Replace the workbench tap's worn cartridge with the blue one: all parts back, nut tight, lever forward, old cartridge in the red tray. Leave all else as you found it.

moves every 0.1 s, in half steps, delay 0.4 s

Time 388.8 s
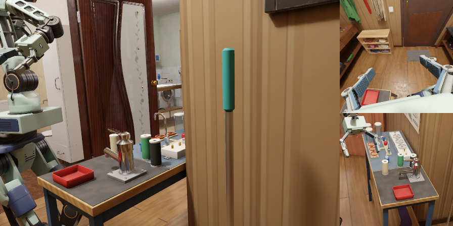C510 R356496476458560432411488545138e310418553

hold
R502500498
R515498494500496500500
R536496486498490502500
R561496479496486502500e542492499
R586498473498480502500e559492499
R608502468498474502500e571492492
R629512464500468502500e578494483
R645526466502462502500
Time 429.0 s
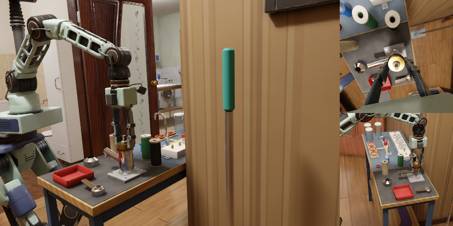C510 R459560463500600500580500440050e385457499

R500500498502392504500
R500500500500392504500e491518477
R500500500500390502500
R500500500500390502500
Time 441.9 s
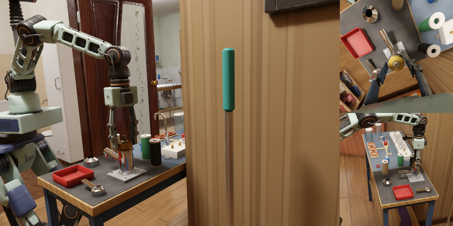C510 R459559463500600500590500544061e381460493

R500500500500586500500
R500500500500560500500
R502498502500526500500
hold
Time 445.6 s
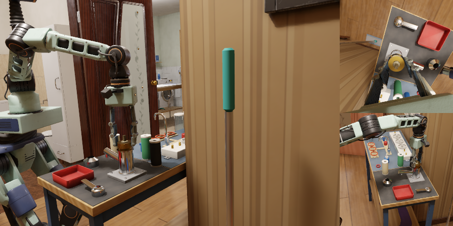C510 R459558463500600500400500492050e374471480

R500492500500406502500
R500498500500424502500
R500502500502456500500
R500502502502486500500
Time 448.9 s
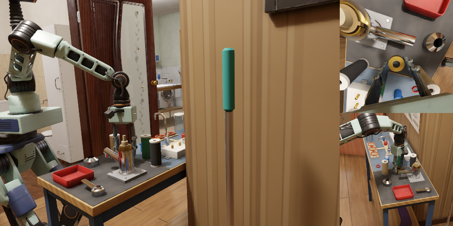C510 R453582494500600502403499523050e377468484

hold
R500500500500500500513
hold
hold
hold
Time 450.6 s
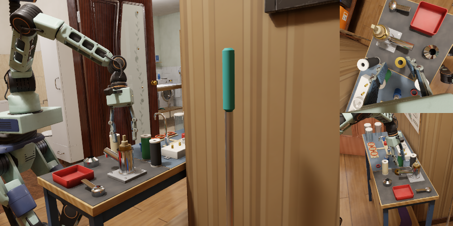C510 R454561491508596474400509503064e373449496

R512466433468482502500e501496506
R511470437469484505500
R509478455477488504500
R504490480
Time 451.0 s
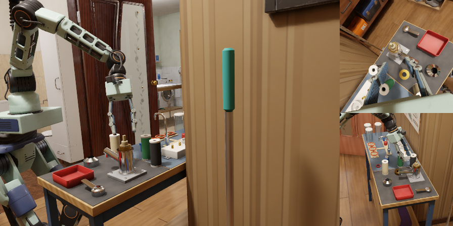C510 R456551478514586452402506484059e372443502

R500498496498500500497
hold
R500500500
hold
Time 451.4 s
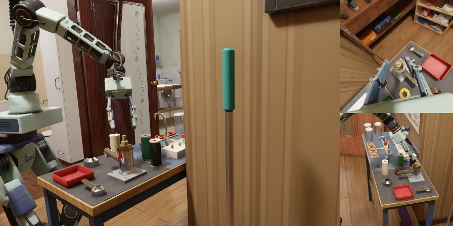C510 R458546467517577438404500473058e373443503

hold
hold
R501526494498500500484
R501552488498500500478
R501558490
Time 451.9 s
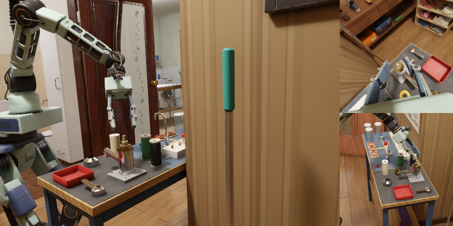C510 R458545467517576438404500473056e373443503

R500542496
R498524500
R500508500
hold
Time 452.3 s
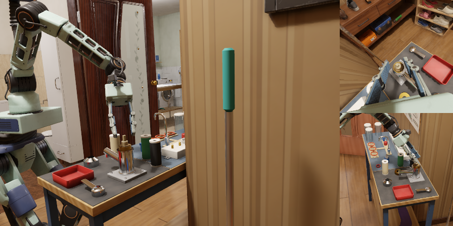C510 R459553465517576437404499473043e376446502

R500500500502500500477
hold
R500500500
hold
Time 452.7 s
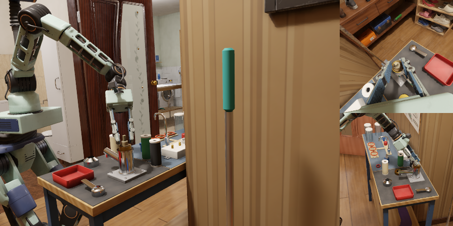C510 R458557465517576437404500473033e378448501

hold
hold
hold
hold
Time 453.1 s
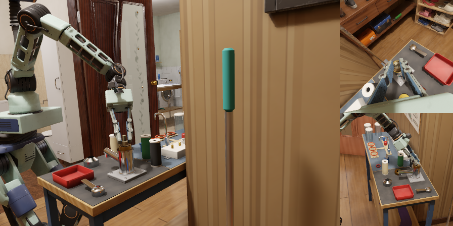C510 R458557465517576438404500473021e378448501

R500490500
R500480500
R500470500e486488500
R500466498
R498460498
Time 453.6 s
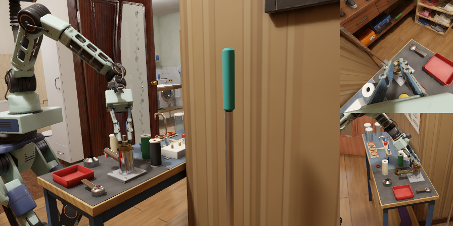C510 R458556465517576438404500473021e377448501

R498460500
R500472500
R500492500
hold
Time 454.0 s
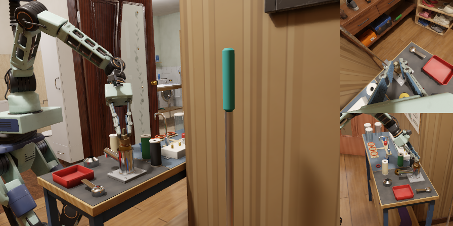C510 R459550464517576438404500473021e375446501

hold
R482490498500502500500
R460488496500506500500
R436508495500508500500
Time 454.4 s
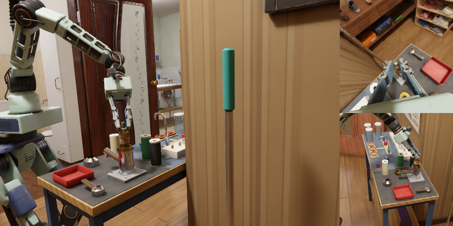C510 R458546464517576438404500473021e373443503

R420536493500508500500e472486497
R413550490500508500500e473490491
R411548490500510502500e479494494
R410550492500510502500e481496492
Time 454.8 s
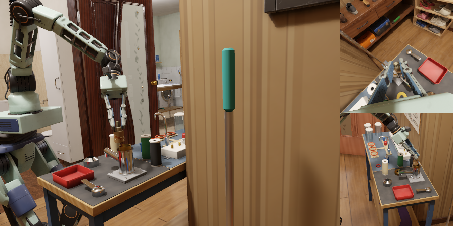C510 R453544464516576437403500476021e370440504

R412550492500508502500
R412550492502508502500
R418552495502508502500
R446550496500508502500
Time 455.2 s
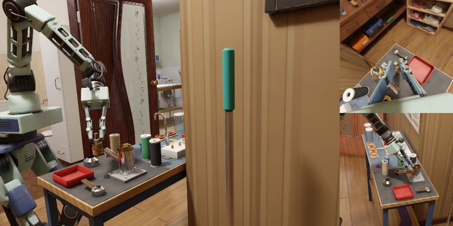C510 R433555462511576436402500482021e365438503

R474550497500506500500
R492542499e517532472
R496530500e511524477
R500514500
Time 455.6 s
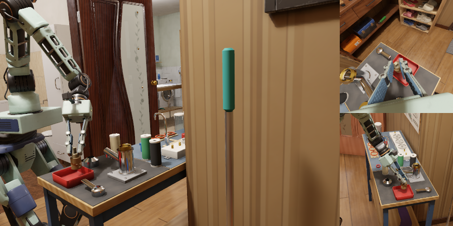C510 R414567460507576435401499488021e362440499

hold
hold
hold
R500500500500500500513
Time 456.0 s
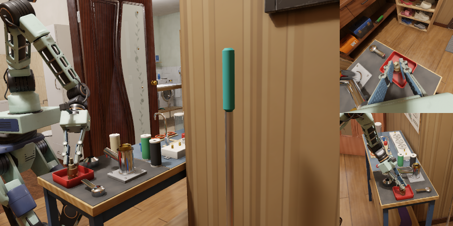C510 R413574460506576435401499490021e365444495

hold
hold
hold
hold
hold
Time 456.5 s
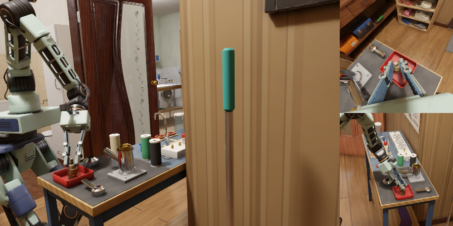C510 R413574460506576435401499490028e365444495

R500484500
R500458500500496500500
R508440515502490500503
R526438537504482502500
R546450559504478502505e483466542
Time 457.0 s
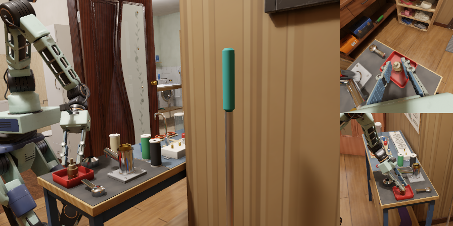C510 R413574460506576435401499490034e365444495

R556474575504480500500
R561488581502480500503
R565492584502480500500
R565494586502480500503
